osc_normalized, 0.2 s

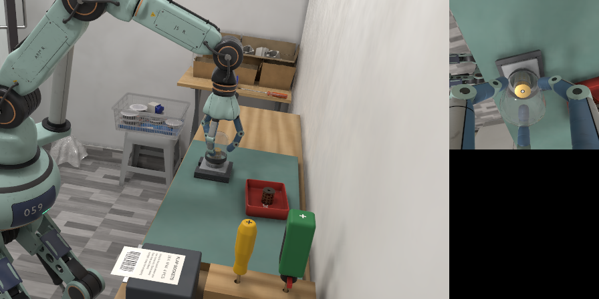R 471 239 103, 1 0 -100, 94 -34 1, 51, tips 0 -35 146, 28 15 146, -29 16 146. Base. Camera 980 -694 606, -42 80 -43, 85 51 12

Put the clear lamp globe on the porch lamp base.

[0.000, 0.002, -0.053, 0.000, 0.000, 0.000, 0.49, 0.000, 0.000, 0.000, 0.000, 0.000, 0.000, 0.000, 0.000, 0.000, 0.000, 0.000, 0.000]
